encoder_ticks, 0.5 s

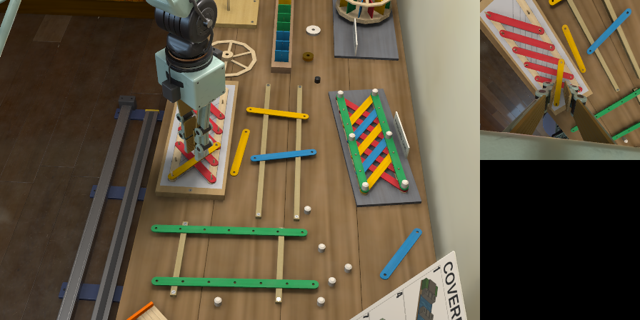R joints -60 39 115 0 26 12, 375 602 72, 0 0 -100, 75 -67 0, 22. Torso joints 154. Camera 554 -377 1079, -6 68 -73, 100 8 0
1364,2489,3352,2051,2349,2181,22,154

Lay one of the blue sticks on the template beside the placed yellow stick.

1425,2514,3234,2045,2444,2336,22,154
